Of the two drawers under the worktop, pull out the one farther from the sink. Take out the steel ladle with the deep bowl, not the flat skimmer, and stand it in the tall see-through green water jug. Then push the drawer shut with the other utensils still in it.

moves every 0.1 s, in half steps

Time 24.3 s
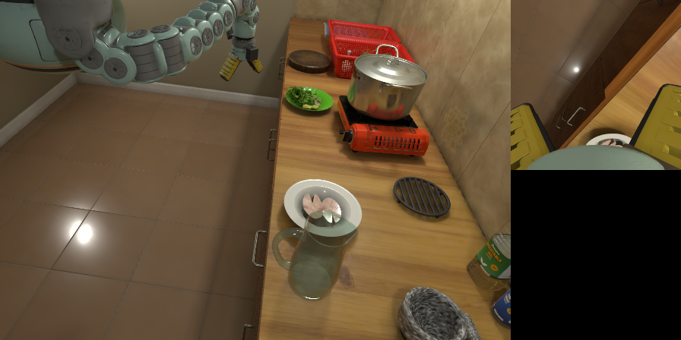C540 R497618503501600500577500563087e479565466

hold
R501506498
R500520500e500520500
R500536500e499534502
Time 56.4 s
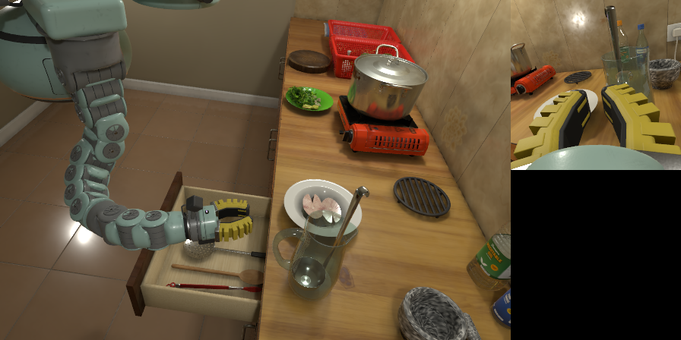C540 R504637369597495522523505403015e420648377

R408556509500508506500
R410554510500508506500
R410556510500506506500
R410556510500506508500
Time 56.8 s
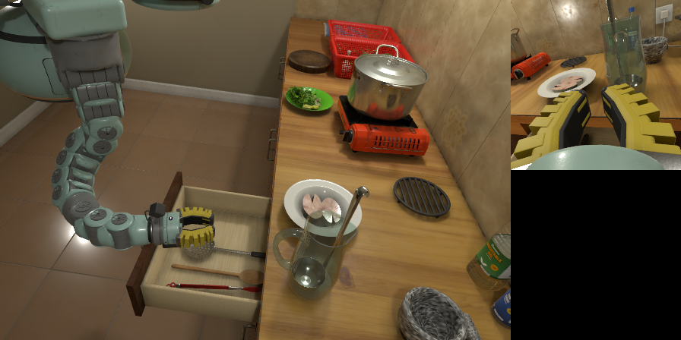C540 R484650371599500516516506402015e403652390

R408554509500508508500
R408554509500508506500e446502557
R410556510500508506500
R410556510500506508500
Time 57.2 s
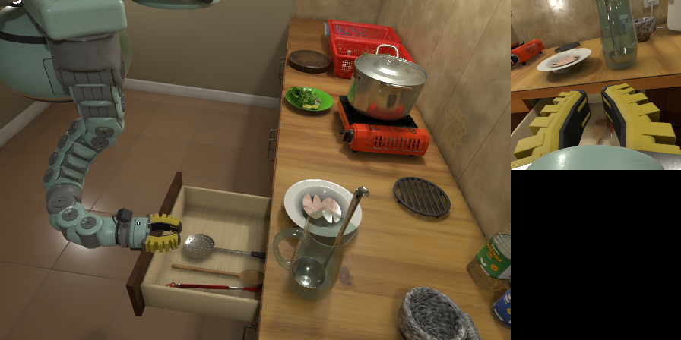C540 R464662374599506509509507401015e391653403

R408558509500508508500
R408558509500508508500
R408558509500508508500
R410556508499508510500
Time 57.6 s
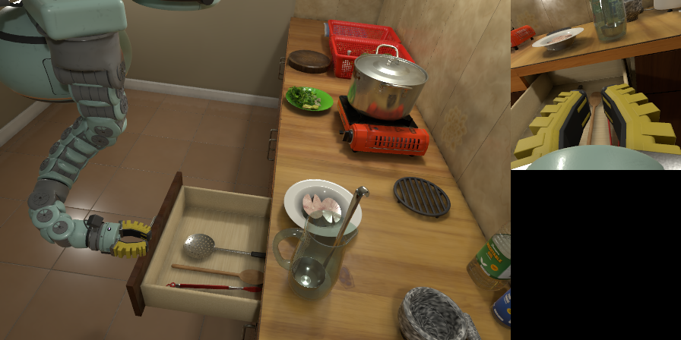C540 R446673376599511504503507400015e385653412

R412556508499508510500
R421560509501508511500
R434562506504508516500
R457564504507508521500
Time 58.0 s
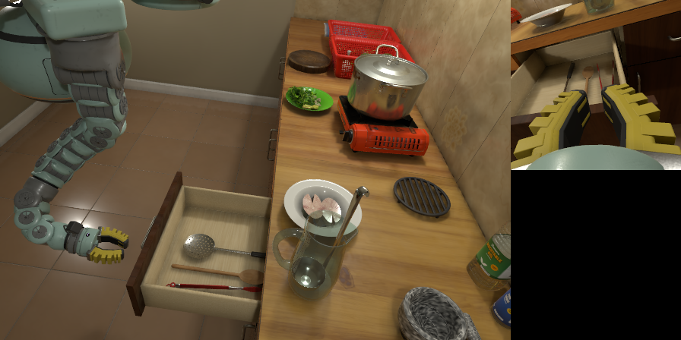C540 R429685378598520498496509400015e380654415

R475566501510510524500
R494568500513510529500
R506566500514510531500
R508554500511508526500
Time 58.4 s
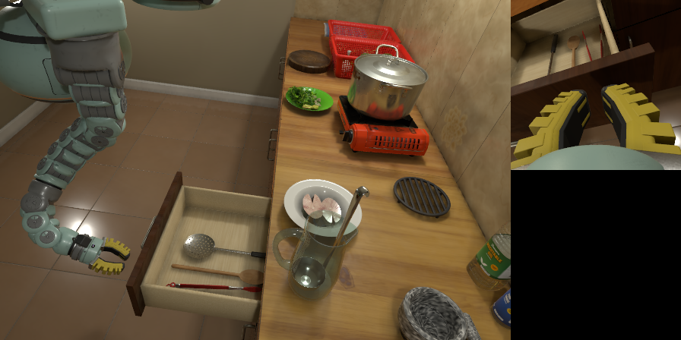C540 R427701378591541493485517403015e381655415

R506538500509508519500
R502520499
hold
R499500498499500502500
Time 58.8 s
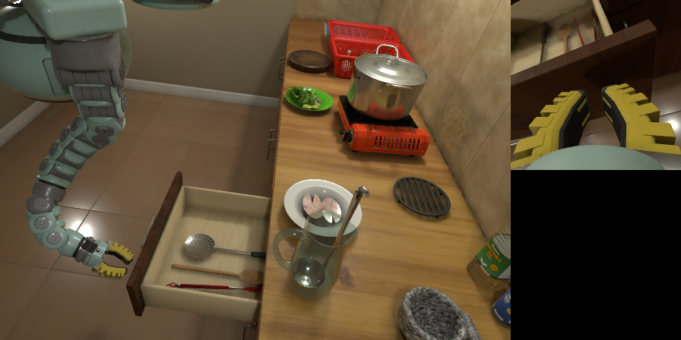C540 R428705378588547492482519404015e382656415

hold
R502500501
R511500499
R521500498
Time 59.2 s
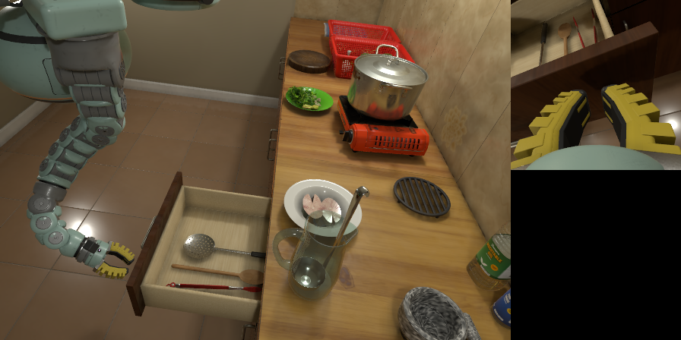C540 R429705378588547492482518403015e382656415

R539500495
R554500495e512506493
R570500495501500498500
R587500494
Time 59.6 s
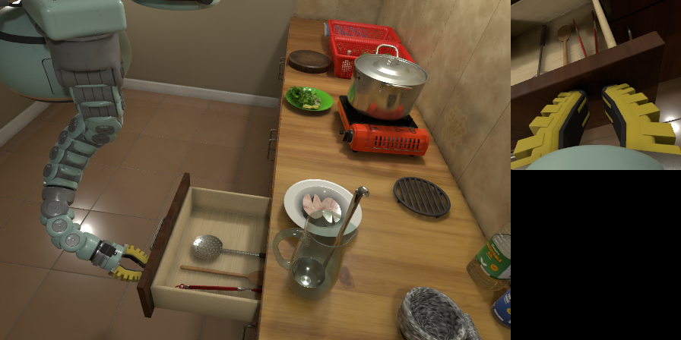C540 R442705376588547492482519403015e385657414

R596498492499502496500
R596498492
R596498490499500496500
R595500490
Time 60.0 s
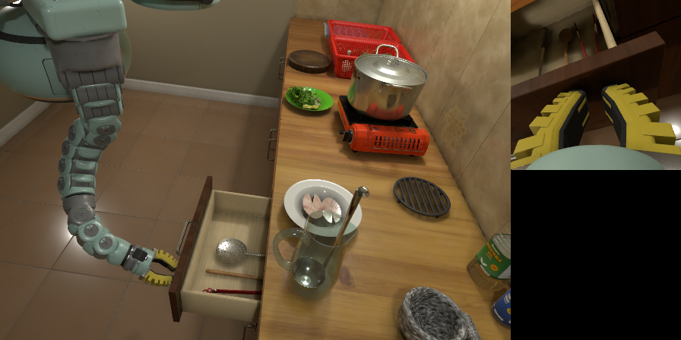C540 R462705374589544492482519403016e394662410

R595500490
R595500490499502498500
R595498490499502496500
R595498490
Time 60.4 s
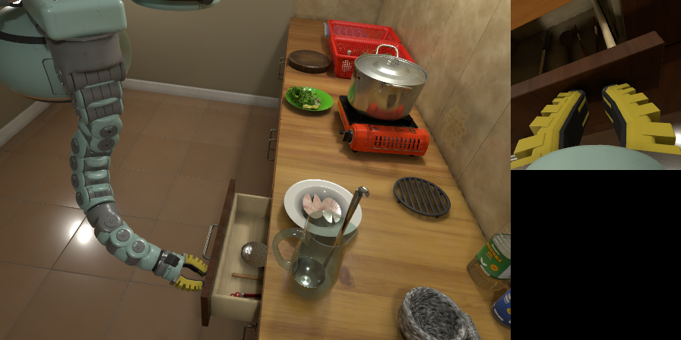C540 R483705372590542492482519404016e407666404

R593498489499502498500
R595498490499500496500
R593498489
R591498488499502498500
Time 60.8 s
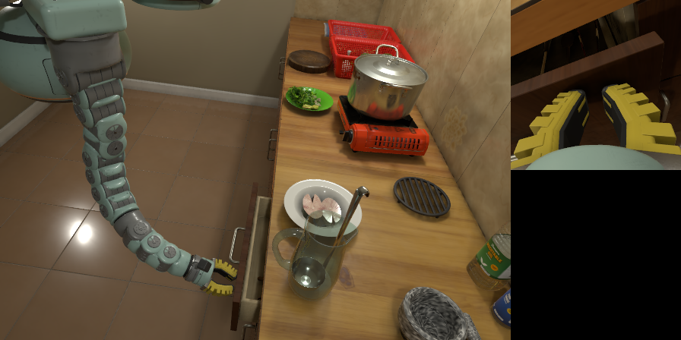C540 R503705370591540492483519403016e423668399

R580500490
R567500492
R550500493500500500500
R537500496
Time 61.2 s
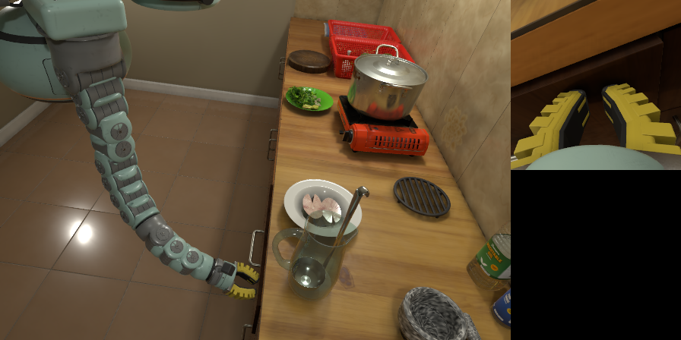C540 R516705369592539492483519403016e437668396

R526500497
R518500497
R511500499
hold
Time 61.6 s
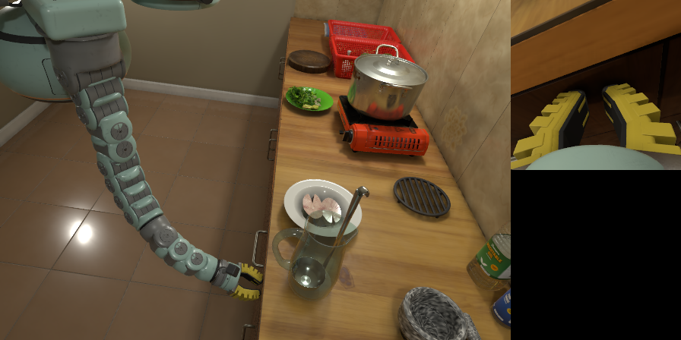C540 R518705368592539492483519403016e441667395

hold
R498494501500502500540
R481486501500502500540
R451478503500502500540e437498503
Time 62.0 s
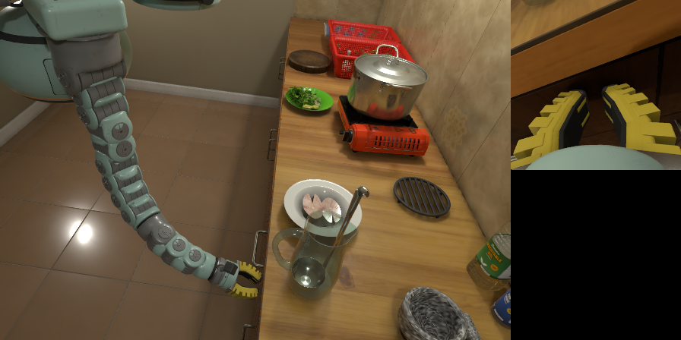C540 R517704368592539491483519403016e438667396

R423474507500500500540e412496504
R414468511500500500540
R420466510501500498540
R441474510501498498540
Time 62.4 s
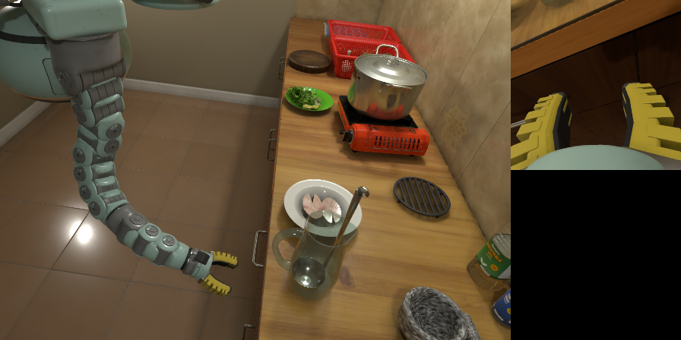C540 R498697370591540490482519404055e418665397

R465484507501498498536
R484492506
R495496503
hold
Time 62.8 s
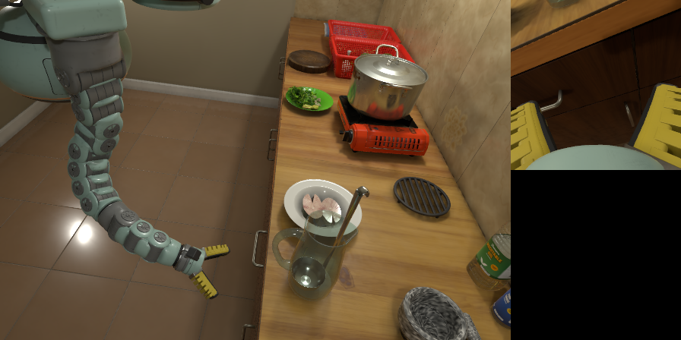C540 R495695371592539491482519403086e413664398

hold
hold
hold
hold
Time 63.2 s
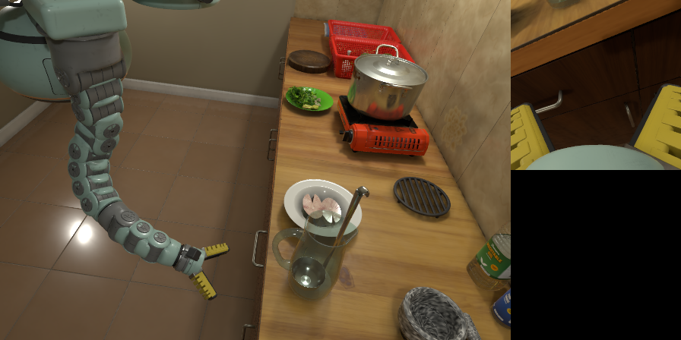C540 R495695371592539491483519403087e413664398

hold
hold
hold
hold
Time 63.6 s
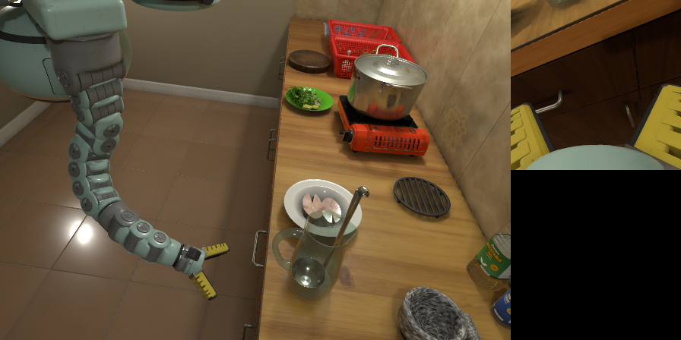C540 R495695371592539491483519403087e413664398

done
